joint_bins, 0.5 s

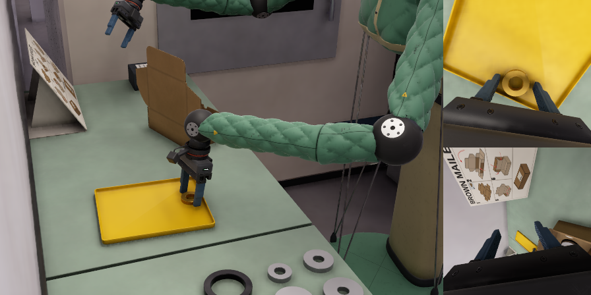R joints 41 40 -29 82 77 -65 67, 956 -335 282, 45 57 -68, -60 -37 -71, 71. L joints 35 41 -54 91 43 -80 61, 780 301 18, 16 6 -99, 36 -93 0, 70. Torso joints 885. Base. Camera 928 1638 875, -15 -87 -47, -99 17 1

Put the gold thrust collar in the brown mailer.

128 128 128 128 128 128 128 165 128 128 128 128 128 129 128 101 128 128 128 128
